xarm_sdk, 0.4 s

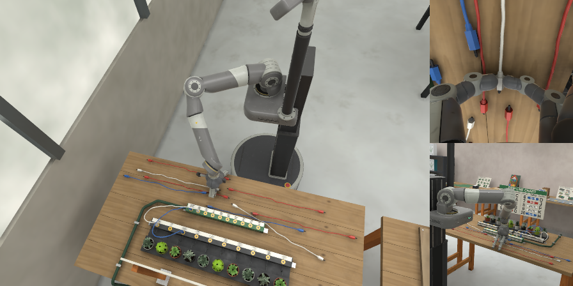R 264 498 8, 1 8 -100, -8 -99 -8, 6, tips 0 -17 158, 30 118 162, 0 12 160, -30 119 162. Base. Camera -3 1033 1547, 19 -47 -86, -97 -23 -9
arm.set_servo_cartesian([263.8, 498.5, 8.5, -175.3, 0.0, -4.8])
arm.set_gripper_position(34)
arm.move_thumb(0.0, -17.5, 158.4)
arm.move_index(30.3, 118.3, 162.4)
arm.move_middle(0.0, 12.0, 160.3)
arm.move_ring(-30.3, 119.2, 161.5)
base.move(0.0, 0.0, 0.0)

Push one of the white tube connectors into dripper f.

arm.set_servo_cartesian([263.9, 499.5, 9.0, -175.0, 0.0, -4.8])
arm.set_gripper_position(0)
arm.move_thumb(0.0, -9.0, 153.9)
arm.move_index(30.3, 111.0, 167.3)
arm.move_middle(0.0, 0.0, 153.8)
arm.move_ring(-30.3, 112.6, 166.0)
